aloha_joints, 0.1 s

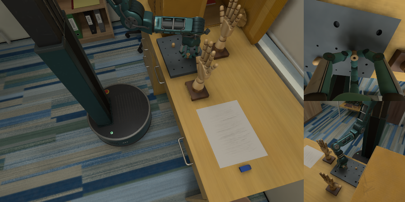R joints 18 20 68 40 -88 89, 492 -64 804, 0 0 -100, -33 -94 0, 15, tips 0 -16 152, 14 8 152, -13 8 152. Torso joints 753. Base. Camera 163 -687 1512, 8 48 -87, 97 -23 -3
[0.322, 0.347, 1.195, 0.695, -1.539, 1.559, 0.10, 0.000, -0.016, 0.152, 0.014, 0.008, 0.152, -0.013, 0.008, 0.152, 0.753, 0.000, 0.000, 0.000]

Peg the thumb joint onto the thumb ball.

[0.321, 0.333, 1.313, 0.683, -1.613, 1.622, 0.00, 0.000, -0.006, 0.147, 0.001, 0.001, 0.145, 0.000, 0.000, 0.145, 0.753, 0.000, 0.000, 0.000]
